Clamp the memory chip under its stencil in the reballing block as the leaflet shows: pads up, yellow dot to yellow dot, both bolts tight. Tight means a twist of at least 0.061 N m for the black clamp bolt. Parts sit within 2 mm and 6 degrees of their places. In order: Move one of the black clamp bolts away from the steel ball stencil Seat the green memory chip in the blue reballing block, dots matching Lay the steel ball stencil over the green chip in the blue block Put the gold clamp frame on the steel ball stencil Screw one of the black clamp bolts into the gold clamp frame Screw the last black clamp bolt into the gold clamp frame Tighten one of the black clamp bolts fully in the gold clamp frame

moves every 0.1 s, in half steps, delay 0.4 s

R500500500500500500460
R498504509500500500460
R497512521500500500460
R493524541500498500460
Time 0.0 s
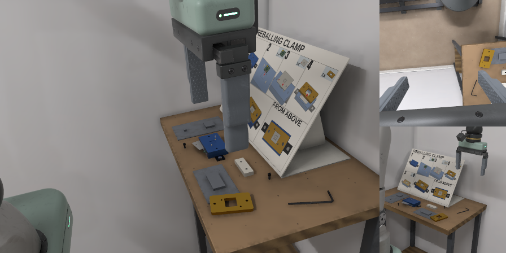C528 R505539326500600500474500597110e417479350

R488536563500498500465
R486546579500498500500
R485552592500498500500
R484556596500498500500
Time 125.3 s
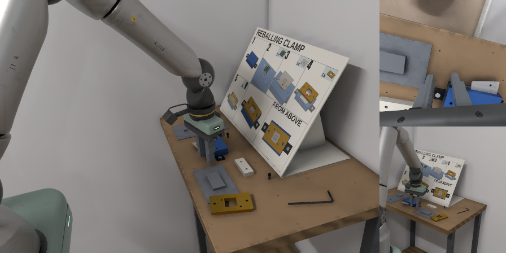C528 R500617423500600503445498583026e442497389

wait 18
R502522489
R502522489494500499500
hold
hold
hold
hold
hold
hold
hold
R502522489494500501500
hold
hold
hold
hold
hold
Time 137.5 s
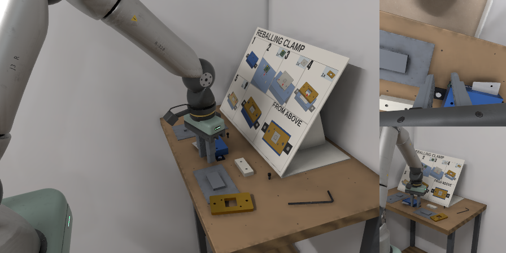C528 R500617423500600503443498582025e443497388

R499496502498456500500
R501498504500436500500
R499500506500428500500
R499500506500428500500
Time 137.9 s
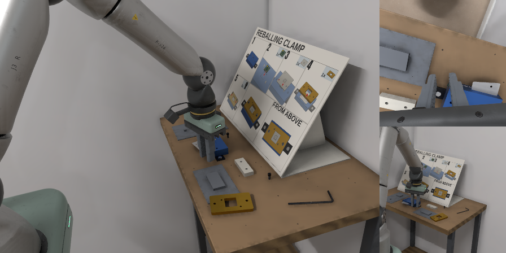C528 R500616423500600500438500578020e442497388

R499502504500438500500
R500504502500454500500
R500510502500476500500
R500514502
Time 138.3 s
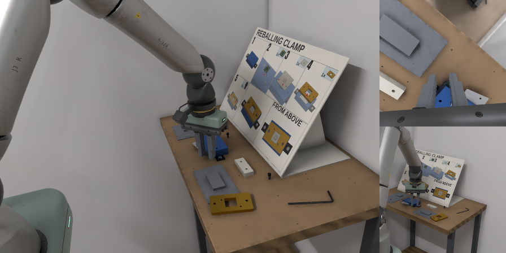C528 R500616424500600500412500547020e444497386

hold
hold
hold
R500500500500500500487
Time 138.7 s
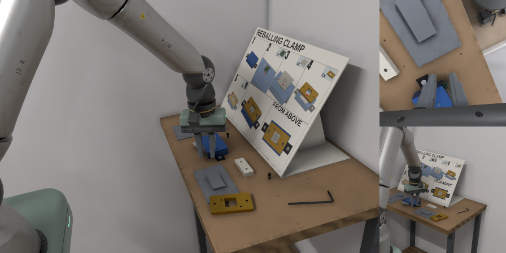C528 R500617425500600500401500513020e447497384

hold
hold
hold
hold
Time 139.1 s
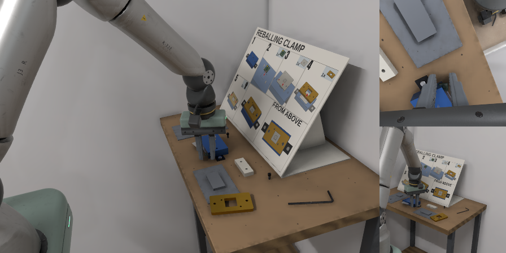C528 R500618425500600500401500513014e447498385

hold
R500500498
R499500496
R501500494
R500500492
R500500490
R499500488
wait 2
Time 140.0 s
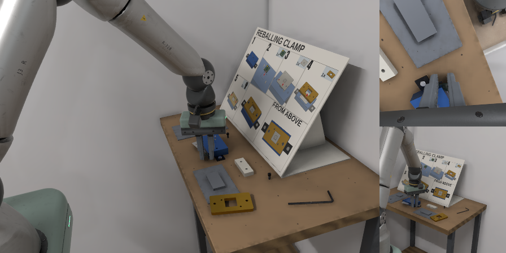C528 R500618425500600500401500513014e447498384

hold
hold
hold
hold
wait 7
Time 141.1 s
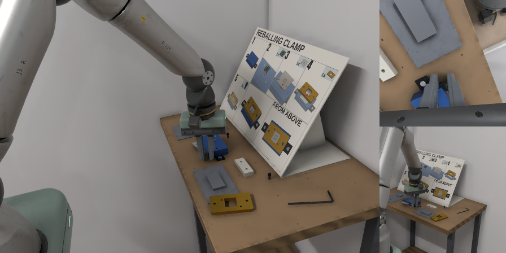C528 R500618425500600501401500513014e447497384

R499500486
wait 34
R499500486
hold
hold
hold
hold
hold
hold
hold
hold
hold
hold
hold
hold
hold
hold
hold
hold
hold
hold
hold
hold
R499500486
hold
hold
hold
hold
hold
hold
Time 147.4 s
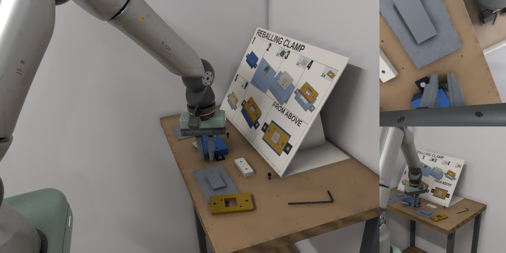C528 R500618424500600501401500513014e447497383

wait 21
R499500486
hold
hold
hold
hold
hold
hold
hold
hold
hold
R499500486
hold
hold
hold
hold
hold
hold
hold
hold
hold
hold
R499500486
hold
hold
hold
hold
hold
hold
hold
hold
hold
hold
R499500486
hold
hold
hold
hold
hold
hold
hold
hold
hold
hold
hold
R499500486
hold
hold
hold
hold
hold
hold
hold
hold
hold
R499500486
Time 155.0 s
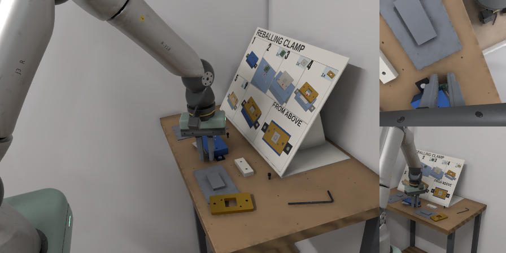C528 R500618423500600501401500513014e447497383

hold
hold
hold
hold
hold
hold
hold
hold
hold
R499500486
hold
hold
hold
hold
hold
hold
hold
hold
hold
R499500486
hold
hold
hold
hold
hold
hold
hold
hold
hold
R499500486
hold
hold
hold
hold
hold
hold
hold
hold
hold
R499500486
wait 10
R499500486
hold
hold
hold
hold
hold
hold
hold
hold
R499500486
hold
hold
hold
hold
hold
hold
hold
hold
hold
R499500486
hold
hold
hold
hold
hold
hold
hold
hold
hold
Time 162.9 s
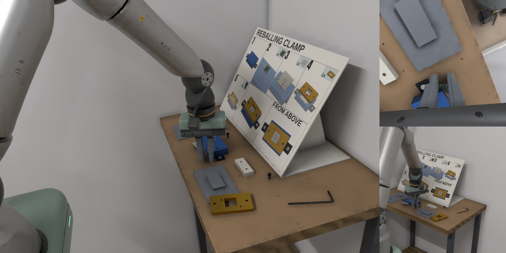C528 R500618423500600501401500512014e447497383

hold
R499500486
hold
hold
hold
hold
hold
hold
hold
hold
hold
R499500486
hold
hold
hold
hold
hold
hold
hold
hold
hold
hold
R499500486
hold
hold
hold
hold
hold
hold
hold
hold
hold
R499500486
hold
hold
hold
hold
hold
hold
hold
hold
hold
R499500486
hold
hold
hold
hold
hold
hold
hold
hold
hold
hold
R499500486
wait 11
R499500486
hold
hold
hold
hold
hold
hold
hold
hold
hold
R499500486
hold
hold
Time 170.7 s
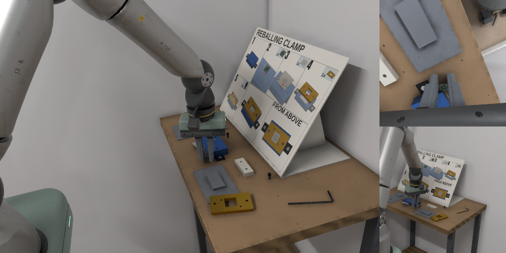C528 R500618422500600501401500512014e447497383

hold
hold
hold
hold
hold
hold
hold
R499500486
hold
hold
hold
hold
hold
hold
hold
hold
hold
R499500486
hold
hold
hold
hold
hold
hold
hold
hold
hold
R499500486
hold
hold
hold
hold
hold
hold
hold
hold
hold
R499500486
hold
hold
hold
hold
hold
hold
hold
hold
hold
R499500486
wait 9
R499500486
hold
hold
hold
hold
hold
R500500490
R500500492
R499502496498500500500
R500502500e496502509
hold
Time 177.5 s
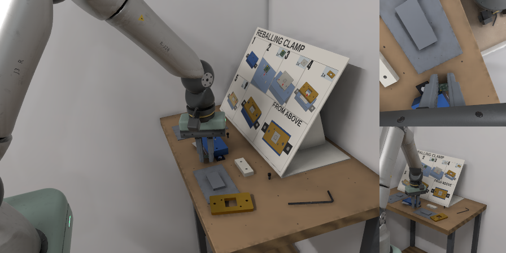C528 R500618422500600501401500512014e447496382

R500502500498500500514
R500502500500500500505
R500500500
hold
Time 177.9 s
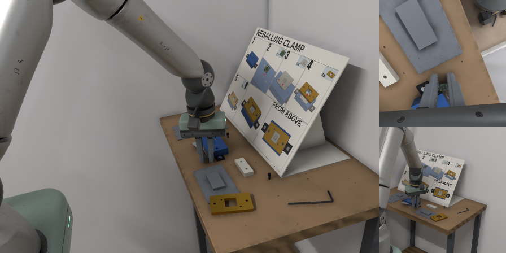C528 R500618422500600500401500512014e446497384

R500500502
R502498510500496500500
R502496516500494500500
hold
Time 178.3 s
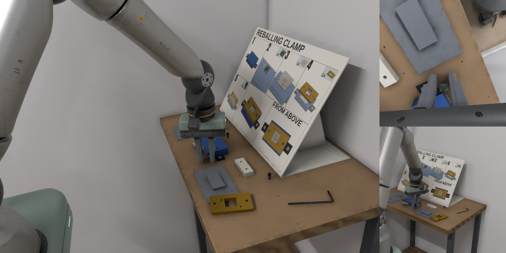C528 R500618422500600500401500512019e446497384

hold
R500500500
hold
R500500500500500500491
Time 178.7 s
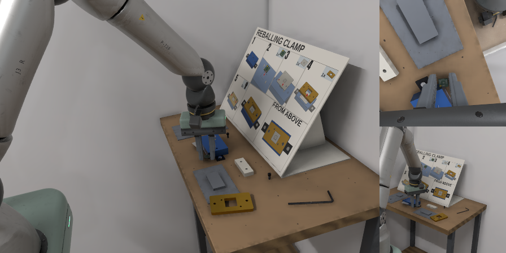C528 R500617424500600500400500510019e446497384

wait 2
R500500500
hold
R500500500500500500495
hold
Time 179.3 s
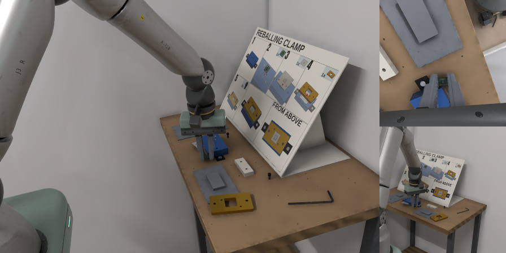C528 R500617424500600500400500510014e447497384

hold
hold
R500500498
hold
R499500496
R499500496
R499500496
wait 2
R500500500
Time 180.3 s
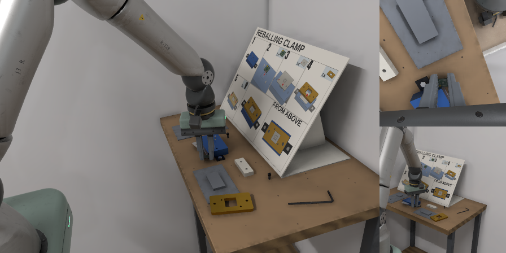C528 R500617424500600500400500510014e446497384

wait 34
R500500498
hold
hold
R500500500
hold
hold
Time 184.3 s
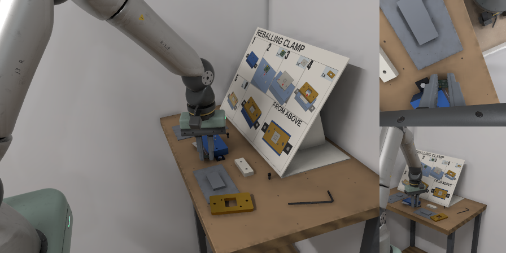C528 R500617423500600500400500510014e446497384

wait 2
R500500500500500500515
R500500500500500500504
R500500502
R501500506
R500502508
hold
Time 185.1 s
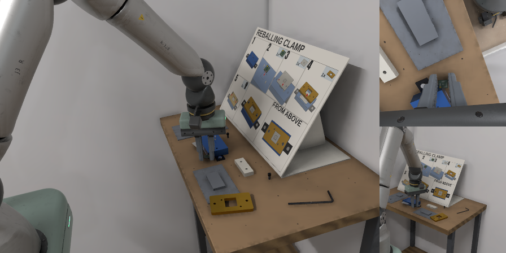C528 R500617423500600500400500510029e446497384

hold
R500500500500498500488
hold
hold
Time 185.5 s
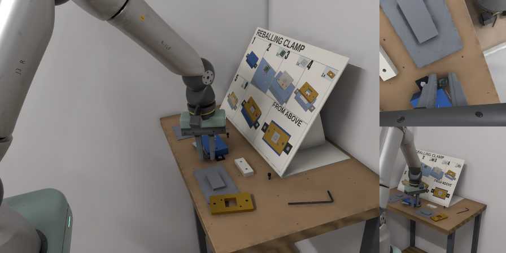C528 R500617424500600500400500510018e447497384

R500500500
hold
hold
hold
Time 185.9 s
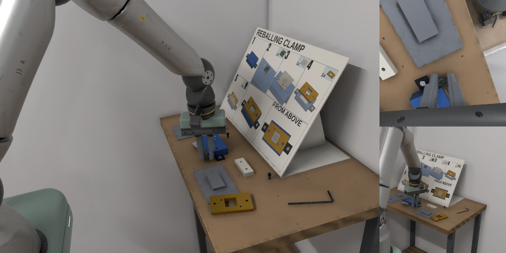C528 R500617424500600500400500509014e447497384

R500500498
hold
hold
R499500496
hold
hold
hold
hold
hold
R499500494
hold
R498500492
hold
R500500490
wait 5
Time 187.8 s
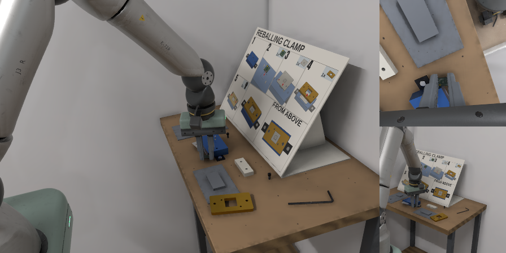C528 R500618424500600501400500508014e447497384

hold
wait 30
R499500496498500500500
hold
hold
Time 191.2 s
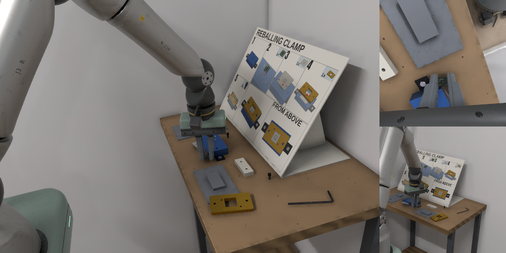C528 R500617423500600501400500509014e447497384

hold
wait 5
R500492500
R500482500
R500470500
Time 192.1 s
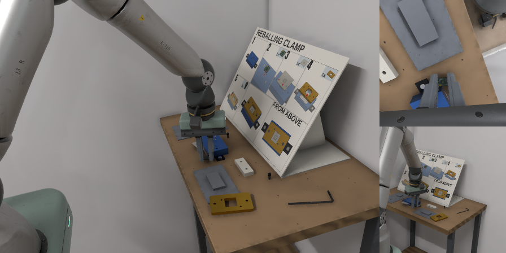C528 R500618423500600500400500509014e447497384

R504464507500494500500
R512472532500478500500
R520486557500464500500
R522498567500460500500
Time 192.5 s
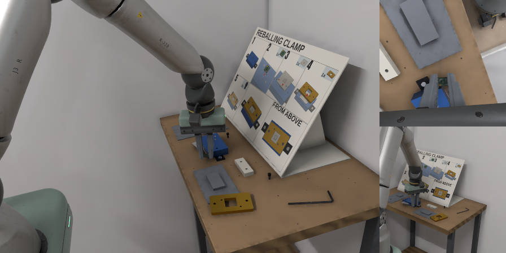C528 R500615423500600500400500509014e446496383

R521506561500462500500
R514518540500476500500
R506526515502490500500
R501518504502498500500
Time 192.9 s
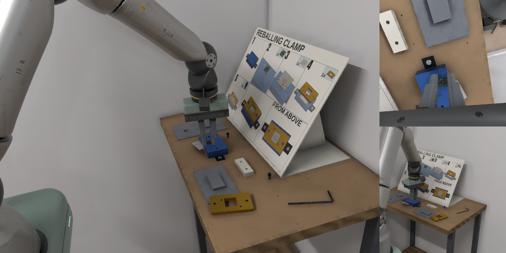C528 R504610433500600500401500485014e448499385

R500506500
hold
hold
R500504500
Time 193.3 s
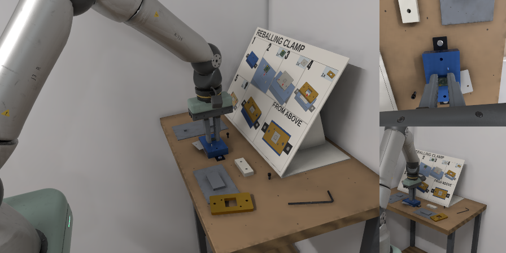C528 R506614439500600500403500474014e451502388

R498508500
hold
R500502500
hold
hold
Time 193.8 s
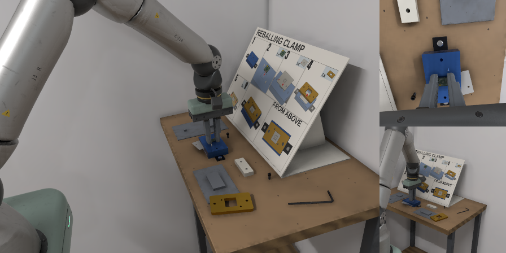C528 R506614439500600500403500474014e452503389

R500500500500500500514
R500500500500500500506
hold
hold
hold
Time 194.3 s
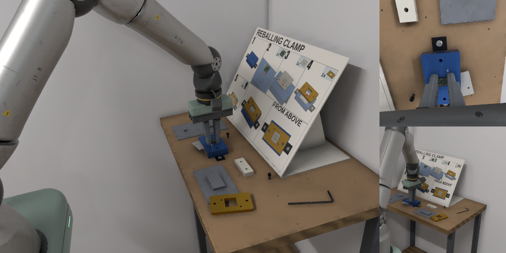C528 R505615439500600500403500474014e452503389

hold
R500486500500502500500
R498474500500510500532
R488478501500534500500
R480490501500562500500
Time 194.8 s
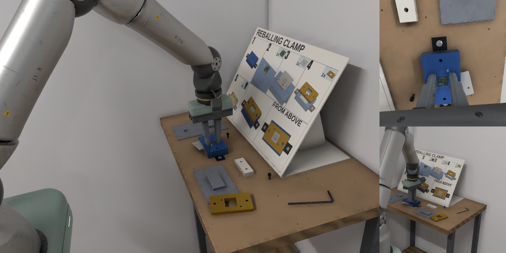C528 R505615439500600500403500474020e452503389

R473496500500580500500
R471500501500588500500
R472500503500592500500
R469500501500592500500e460492522
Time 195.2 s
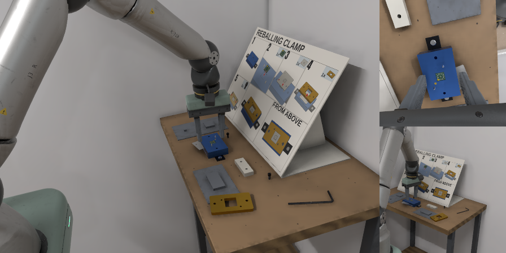C528 R504611439500600500400500493052e449501388

R471500501500586500500
R476502502498574500500
R485512499498548500500
R494520499500522500500
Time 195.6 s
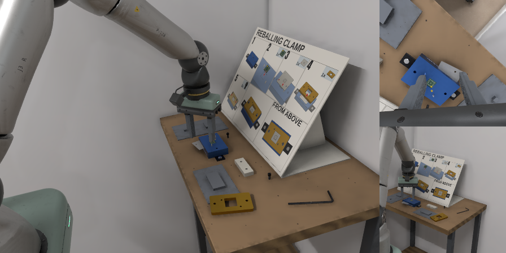C528 R497611439500600501418500558052e442499392

R498514499
hold
hold
hold
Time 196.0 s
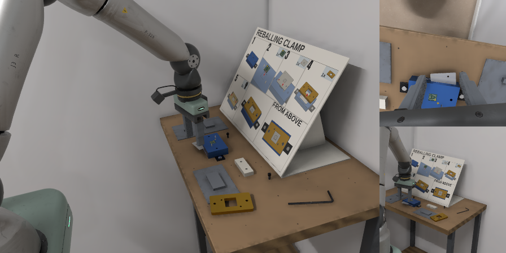C528 R493612439500600500453500588052e436498396

R502508501
R503516503
R502520501
R500516500
R500510500
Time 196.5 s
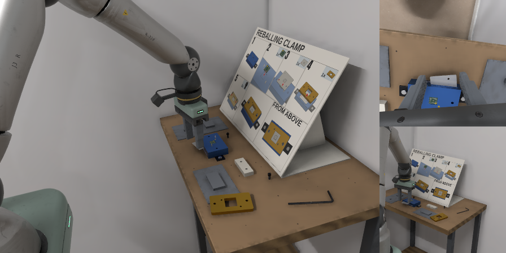C528 R493614439500600500454500589052e437499397

hold
hold
R500500500500502500482
hold
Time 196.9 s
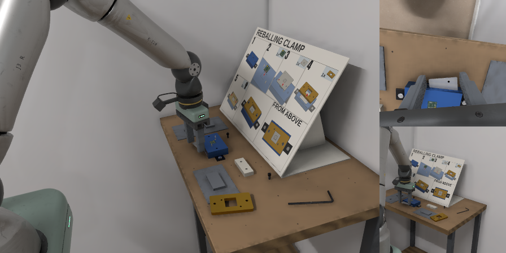C528 R493617440500600500454500589052e438500398

hold
hold
hold
hold
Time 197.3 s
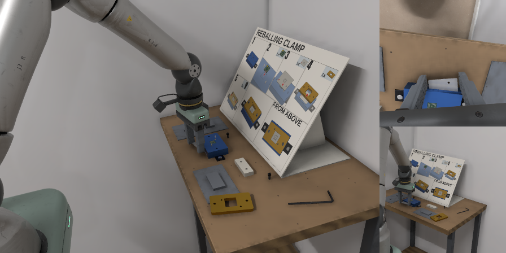C528 R493618440500600500454500589045e438500398

R498500499
R496500499
R493500498
R491500498
R489500497
hold
R487500497
hold
